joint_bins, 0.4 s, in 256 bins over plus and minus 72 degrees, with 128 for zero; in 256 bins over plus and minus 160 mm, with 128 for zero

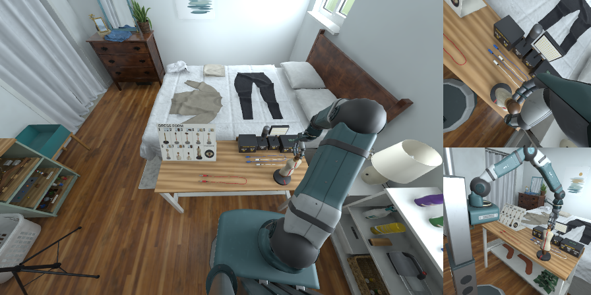R joints 23 46 92 43 -33, 519 -201 301, -59 -11 -80, 79 15 -60, 36, tips 15 21 124, 22 72 125, 4 72 125. Torso joints 817. Base. Head 7 55. Camera 12 182 1019, 58 7 -81, 12 -99 0

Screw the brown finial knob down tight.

123 123 137 123 45 96 128 128 128 128 128 128 128 128 128 128 128 128 128 128 128
